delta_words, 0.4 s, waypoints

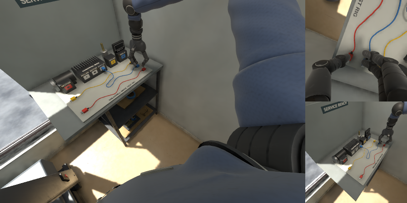R -99 516 752, -2 100 1, -94 -2 33, 32, tips 0 -28 177, 15 26 178, -15 27 178. Base. Camera 598, 0 79 61, 100 0 0

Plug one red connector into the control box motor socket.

R right 21 down 3 away 2 tipaway 1 cw 9 tipright 1t500500500i500500500m500500500 B500500500
